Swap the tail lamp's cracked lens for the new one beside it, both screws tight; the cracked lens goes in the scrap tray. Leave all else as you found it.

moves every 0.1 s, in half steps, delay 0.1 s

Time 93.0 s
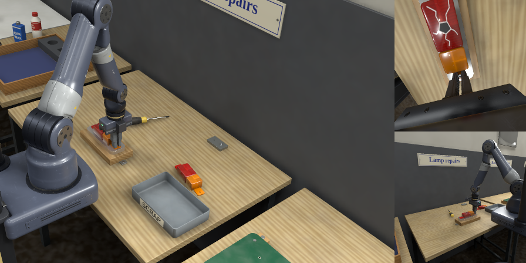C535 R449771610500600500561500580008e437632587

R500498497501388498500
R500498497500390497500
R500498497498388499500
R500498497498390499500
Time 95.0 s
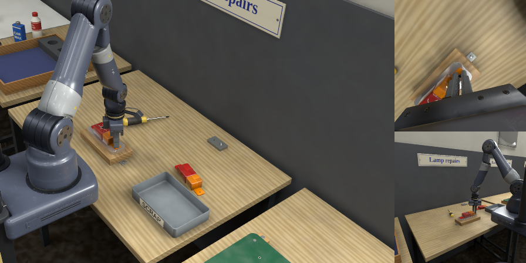C535 R449771610500600500539500408008e437631586

R501498498501396498500
R500496497501438498500
R500494497500476500500
hold
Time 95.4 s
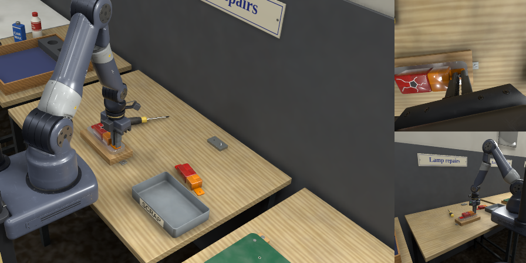C535 R449770609500600500578500438008e437631586

hold
R501498498
hold
R501496498
R500484497
R503470500500504500500
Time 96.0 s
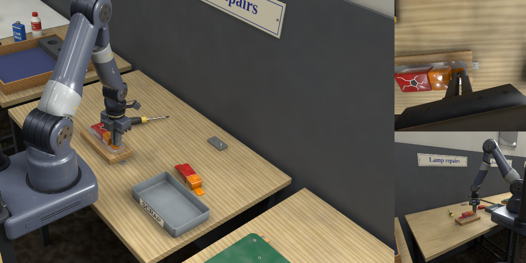C535 R449769610500600500578500438008e436630585

R522458507500524500500
R549452515500550500500
R579472526500580500500
R601496533500602500500
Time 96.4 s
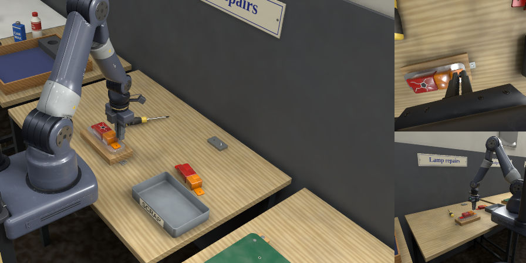C535 R457761612500600501558500419008e439627579

R607510535500608500500
R609510536500610500500
R609510536500612500500
R609510536500612500500
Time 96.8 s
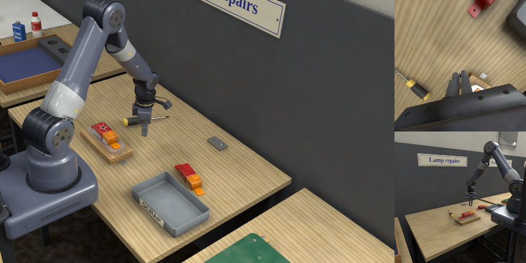C535 R480762620500600500479500402008e452636583

R606510537501610498500
R606510537501612498500
R609510536500614500500
R609508536502612501500
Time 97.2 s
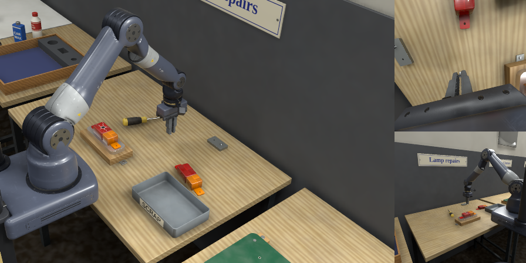C535 R507765630500600500408499461008e464648587

R606508537501610498500
R601508536501606498500
R594508532501600498500
R585508528501588498500
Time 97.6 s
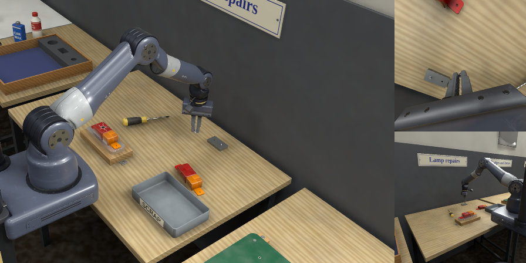C535 R530768637500600500408500539008e475666590

R572512525501576498500
R558520520503562500500
R537522511503538500500
R516522505501516498500
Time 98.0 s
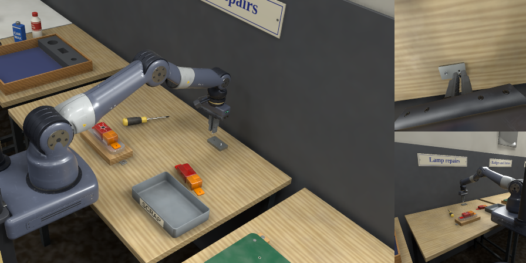C535 R543772642500600500435499576008e481683592

R504512501
R500504500500502500500
hold
hold
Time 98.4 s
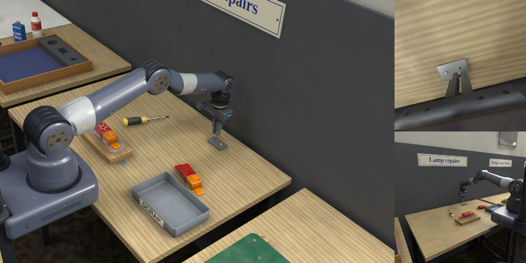C535 R543774642500600500437500578008e481686592

hold
hold
R498496499
hold
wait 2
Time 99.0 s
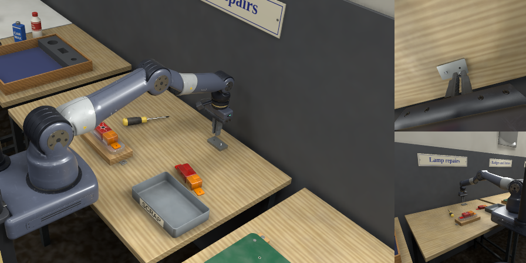C535 R543774642500600500437500578008e481686592

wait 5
R497502498
R495508496
R494514495
R494516495
R496516495
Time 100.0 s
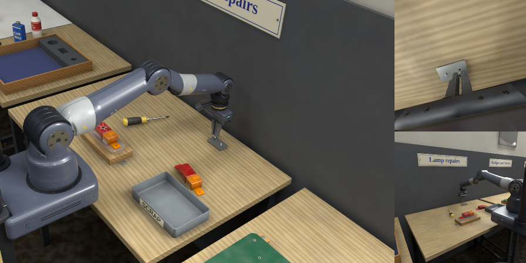C535 R542776642500600500437500578008e481686592

R500514497
hold
R498500499
hold
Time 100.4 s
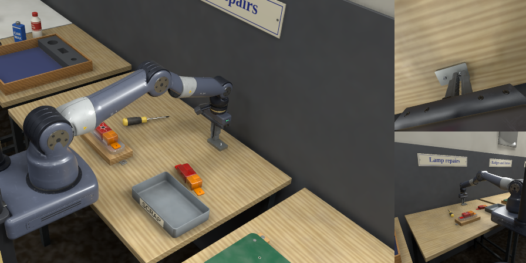C535 R542779641500600500437500578008e481687592

hold
R498502499
R498506499
R500508497
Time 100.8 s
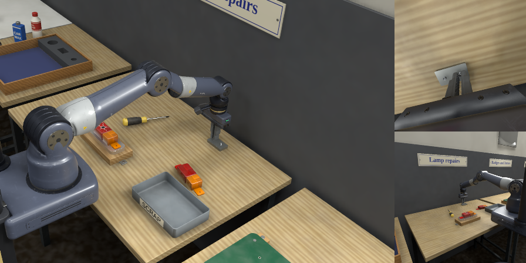C535 R542780641500600500437500578008e481688592

R500506497
hold
R498500499500500500510
R498498499500500500509
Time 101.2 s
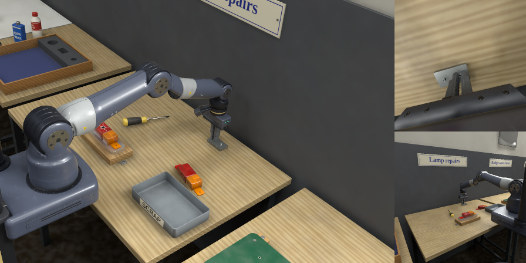C535 R542781641500600500437500578008e481688592

hold
hold
hold
hold
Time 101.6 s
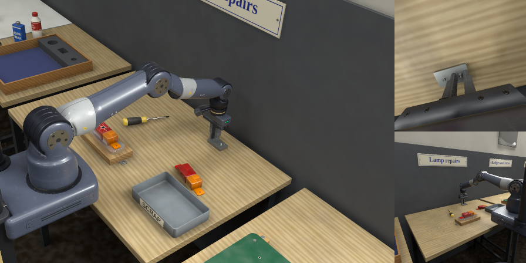C535 R542781641500600500437500578017e481688592

hold
hold
hold
hold
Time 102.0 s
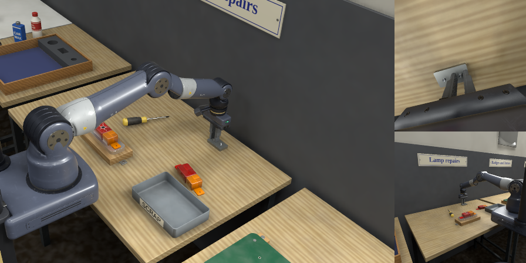C535 R542781641500600500437500578017e481688592

hold
R500486497
R495472496500500500503
R478460493502508501500
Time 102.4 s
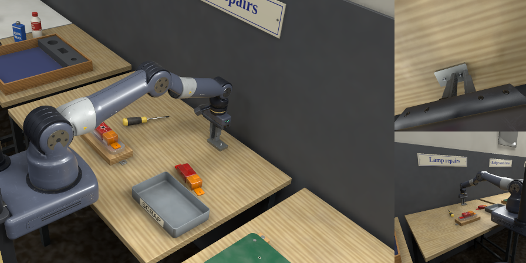C535 R542778641500600500437500578019e481686592

R457456490505520504506
R438462485506528505500
R424472481507534508506
R410476476507540511500
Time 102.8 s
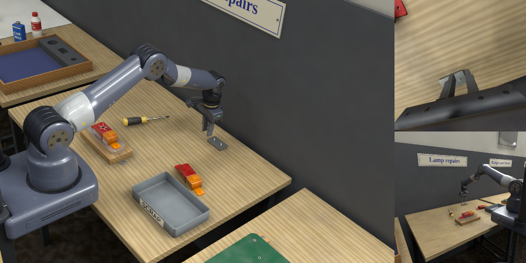C535 R527770638496600506457493590031e476667590

R400476473506544512506
R392474472506548515500
R385472472508550516507
R384472470505550516500
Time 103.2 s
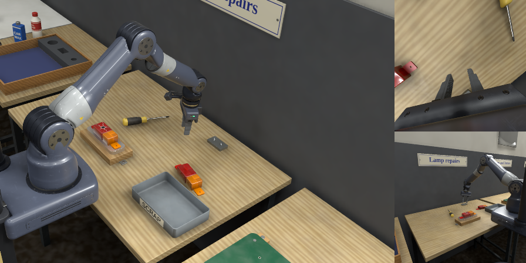C535 R503764632490599514494486599044e466648585

R382472469504552518507
R384474470504550521500
R381472468504550521507
R379470469503550522500
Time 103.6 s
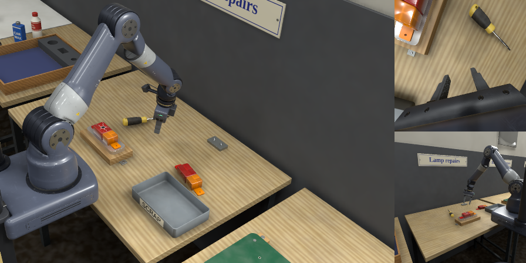C535 R480759627484596521529484594058e454634579

R379470469502550524507
R382472469499550524500
R385474472499548524505
R392484477500542523500
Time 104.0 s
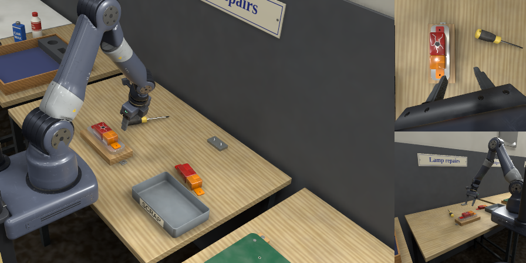C535 R451752620476592530568494573070e441624572

R409498483500534520500
R444510494499520514500
R476516502
R493512502
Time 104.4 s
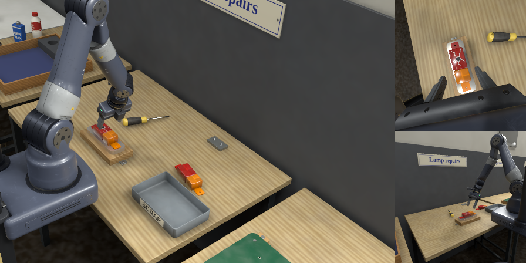C535 R441754619473591533577500564070e437623573

R498504499500500500500
hold
hold
R500498500
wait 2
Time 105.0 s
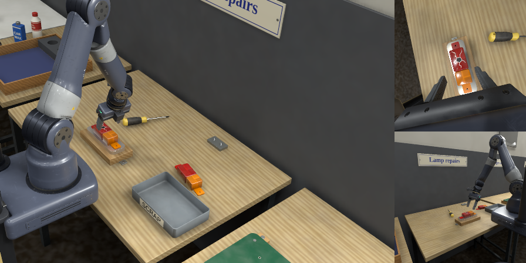C535 R440755620473591533577500564070e438624573

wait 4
R499510502
R495522506
R490538513
R488548516500502500500
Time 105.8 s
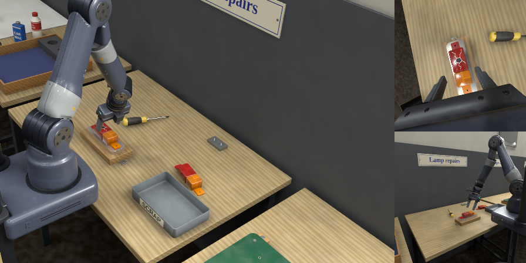C535 R439760621473591533577500564070e439627578

R486552517
R486546515
R490532510
R495518506
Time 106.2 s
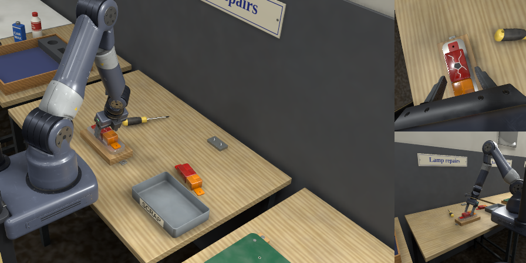C535 R437769625474591532578500563070e442634588

hold
hold
hold
R500500497502500501495
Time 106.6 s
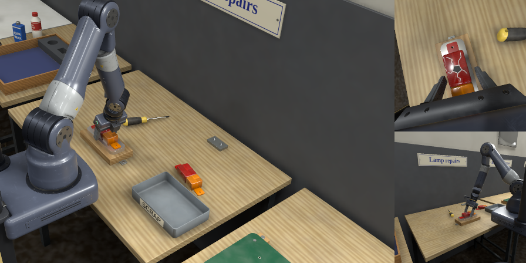C535 R436771625474591533578500563070e442635589

hold
R500498497500500500495
hold
R501498498500500500495
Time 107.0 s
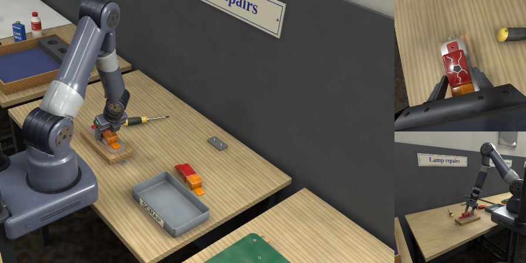C535 R436771625473591533578500563061e442635589

R501500498
R498500499500500500495
hold
R500498497500500500495
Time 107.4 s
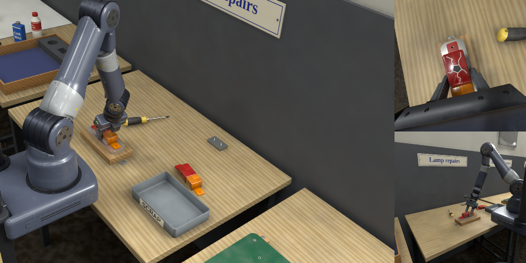C535 R436771625473591533578500563051e442635589

hold
R501498498500500500495
hold
R501500498500500500495
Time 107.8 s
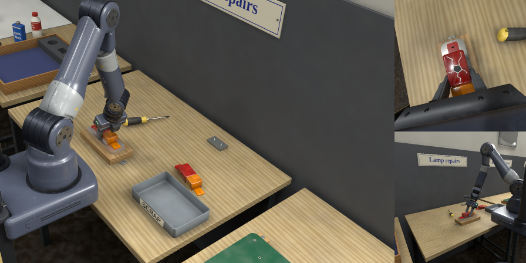C535 R436771625473591533578500563045e442635589

hold
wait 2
R498488499
R500472497
R506448492
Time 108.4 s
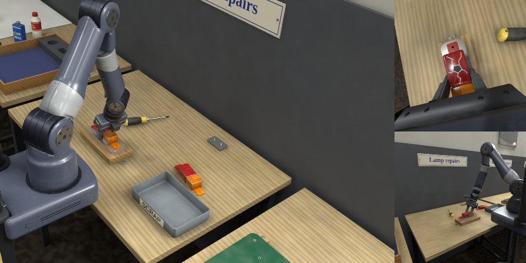C535 R436768625473591533578500563045e441633587

R515432481
R540444452
R563468425
R574488411
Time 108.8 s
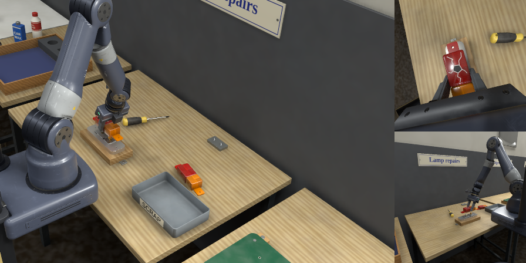C535 R444757616473591533578500563045e441625573

R578502406
R578508406
R577510408
R577510408
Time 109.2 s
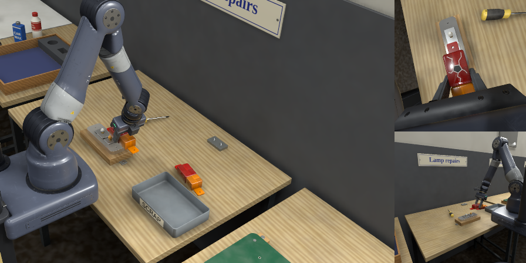C535 R459758598473590533578500563045e453625561

R580510407
R577510408
R576510409500500497500
R577510408
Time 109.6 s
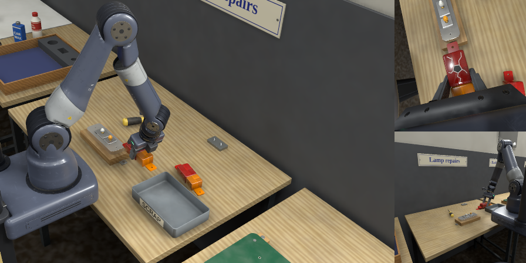C535 R475759578473590533578500563045e463628549

R577508408
R578510406
R577510411
R571512418
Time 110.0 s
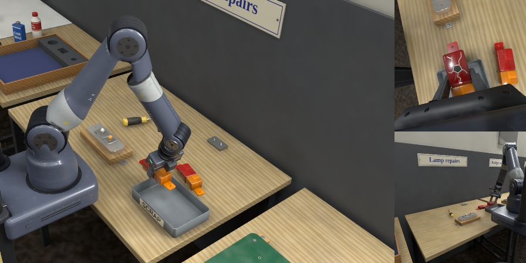C535 R494762556473590534578500563045e471633536

R563514425
R540518452
R517520478
R504512495
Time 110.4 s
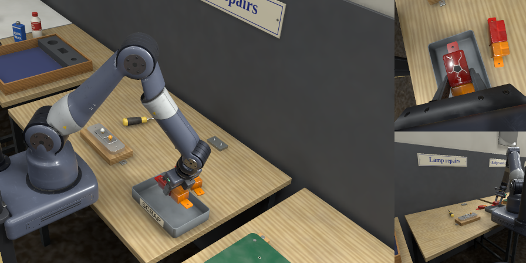C535 R503765545473590534578500563045e477639530

hold
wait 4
R499500502
hold
hold
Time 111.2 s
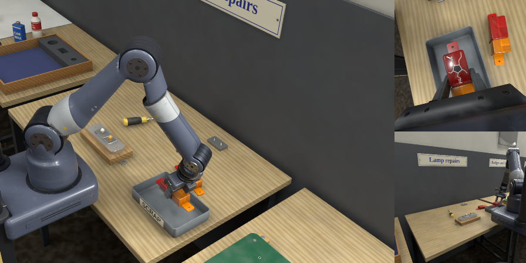C535 R503766545474591533578500563045e478639530

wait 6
R492506501
R486518502499498502500
R484538501
R487556500
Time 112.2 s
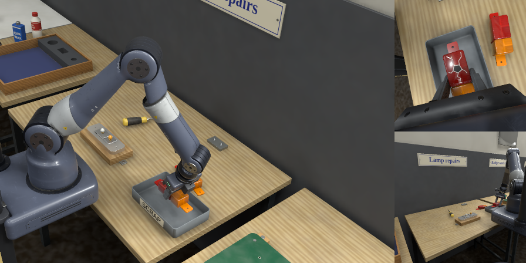C535 R501770545473590533577500564045e480641530

R493556499498500499500
R497546500
R497530500
R498516499
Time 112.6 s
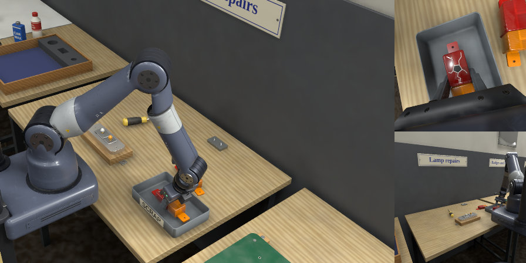C535 R500781545473591532577501564045e486649530

hold
hold
R500502500500500500523
hold
